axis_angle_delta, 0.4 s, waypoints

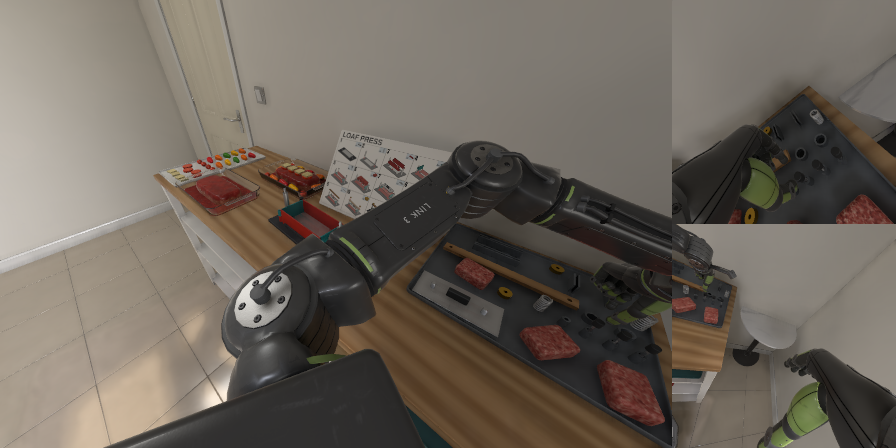R 281 -288 364, 0 0 -100, 100 0 0, 96, tips 15 -12 123, 21 106 124, 4 106 125, -13 107 122, -28 104 102. L 643 134 96, 1 0 -100, -87 -49 -1, 13, tips 15 -27 124, 15 -67 125, 7 -43 74, -10 -40 66, -22 -40 60. Base. Head 71 37. Camera 51 80 498, 26 75 -60, 94 -33 0

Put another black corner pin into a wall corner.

right position: 0.0 0.0 0.0; rotation: -0.98 -0.14 0.14 0.1; thumb: 0.0 0.0 0.0
left position: -0.2 0.1 -0.9; gripper: 1.3; thumb: 0.0 0.0 0.0; index: 0.0 0.0 0.0; middle: 0.0 0.0 0.0; ring: 0.0 0.0 -0.1; little: 0.0 0.0 0.0
base: 0.0 0.0 0.0
